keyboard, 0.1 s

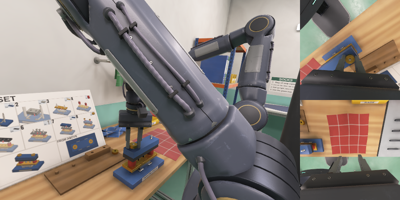R 172 165 806, 0 100 0, 53 1 85, 50. L -36 273 512, 0 100 0, -98 0 -21, 28. Base. Camera 406, 2 20 98, 100 -9 0

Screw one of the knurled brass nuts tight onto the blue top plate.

L> x4
